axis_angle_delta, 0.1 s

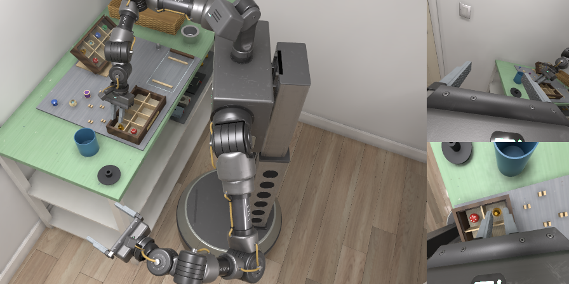R 502 -55 82, 15 33 -93, 92 -39 0, 23. L 419 473 285, 85 -52 -7, -52 -85 7, 110. Base. Camera 145 936 1401, -2 -56 -83, -100 -3 4

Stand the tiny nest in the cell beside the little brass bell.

right position: 2.6 -1.8 2.1; rotation: 0.11 -0.08 -0.99 7.2
left position: 0.0 0.0 0.0
base: 0.0 0.0 0.0
